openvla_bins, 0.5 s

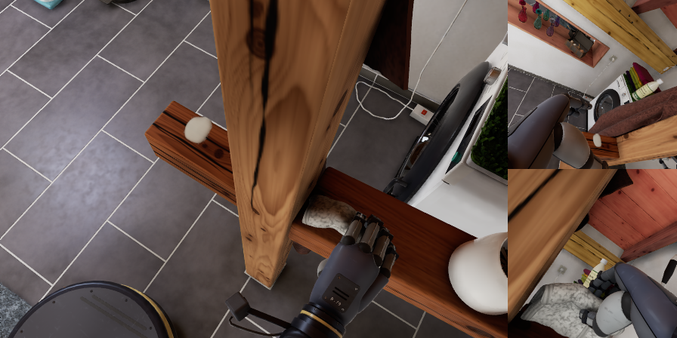R 151 94 582, 40 -37 84, 38 -76 -52, 24, tips 17 28 124, 22 67 125, 5 67 125, -12 65 122, -28 63 109. L -354 -249 525, 80 57 16, -39 71 -59, 96, tips 15 12 123, 21 -106 124, 4 -106 125, -13 -107 122, -28 -104 102. Camera 676, 0 -40 -92

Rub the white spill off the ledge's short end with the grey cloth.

128 126 123 128 128 128 26 126 128 128 128 128 128 128 128 128 128 128 128 128 128 128 128 128 128 128 128 128 255 128 128 128 128 128 128 128 128 128 128 128 128 128 128 128
